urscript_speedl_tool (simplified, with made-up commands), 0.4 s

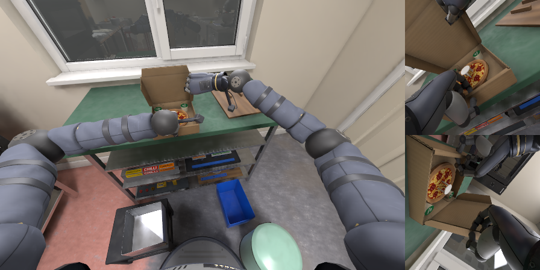R -48 264 564, -40 22 89, -90 10 -43, 0, tips 18 37 106, 20 51 108, 6 45 63, -10 43 56, -22 42 50. L -119 414 428, -4 98 20, 21 21 -95, 1, tips 18 -34 106, 19 -56 108, 6 -45 63, -10 -43 56, -22 -42 51. Base. Head 0 46. Camera 444, 0 72 70, 100 0 0

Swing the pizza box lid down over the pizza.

right: speedl(in_tool([0.000, 0.000, 0.000, 0.00, 0.00, 0.00]), a=5)
right: rq_move(254)
right: set_thumb([0.000, 0.000, 0.000])
right: set_index([0.000, 0.000, 0.000])
right: set_middle([0.000, 0.000, 0.000])
right: set_ring([0.000, 0.000, 0.000])
right: set_little([0.000, 0.000, 0.000])
left: speedl(in_tool([0.000, 0.000, 0.000, 0.00, 0.00, 0.00]), a=5)
left: rq_move(255)
left: set_thumb([0.000, 0.000, 0.000])
left: set_index([0.000, 0.000, 0.000])
left: set_middle([0.000, 0.000, 0.000])
left: set_ring([0.000, 0.000, 0.000])
left: set_little([0.000, 0.000, 0.000])
set_base([0.000, 0.000, 0.000])
set_head([0.00, 0.00])
